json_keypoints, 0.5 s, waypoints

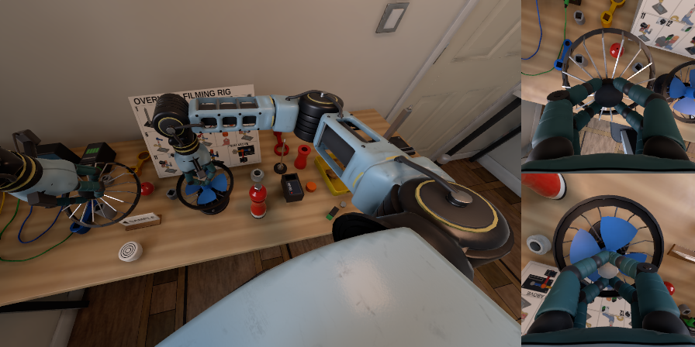R 462 -43 946, 0 0 -100, 0 100 0, 0, tips 20 -3 130, 19 5 130, -19 4 130, -19 -2 130. L 497 197 1038, 37 -3 -93, -9 -100 0, 13, tips 20 14 129, 19 -15 130, -19 -16 130, -19 16 130. Base. Head -31 54. Camera 117 -37 1386, 49 -30 -81, -52 -85 0
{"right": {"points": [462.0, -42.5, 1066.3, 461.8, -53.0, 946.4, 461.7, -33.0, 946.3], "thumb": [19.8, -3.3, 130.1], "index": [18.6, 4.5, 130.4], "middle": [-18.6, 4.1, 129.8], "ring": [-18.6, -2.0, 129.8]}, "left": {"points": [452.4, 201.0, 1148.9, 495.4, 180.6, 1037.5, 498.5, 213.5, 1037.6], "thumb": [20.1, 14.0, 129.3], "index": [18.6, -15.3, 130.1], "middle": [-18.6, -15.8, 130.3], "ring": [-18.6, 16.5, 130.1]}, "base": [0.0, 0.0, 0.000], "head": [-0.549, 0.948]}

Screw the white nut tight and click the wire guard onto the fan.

{"right": {"points": [461.9, -42.3, 1067.3, 460.9, -52.8, 947.4, 462.0, -32.8, 947.3], "thumb": [18.8, 2.2, 127.0], "index": [18.6, -5.7, 124.9], "middle": [-18.6, -5.4, 125.3], "ring": [-18.6, 6.8, 125.0]}, "left": {"points": [452.3, 201.2, 1149.0, 496.0, 187.3, 1037.7, 497.9, 207.2, 1037.7], "thumb": [18.1, -7.4, 118.8], "index": [18.6, 18.5, 109.1], "middle": [-18.6, 19.1, 108.4], "ring": [-18.6, -18.4, 109.2]}, "base": [-0.1, -0.2, 0.000]}
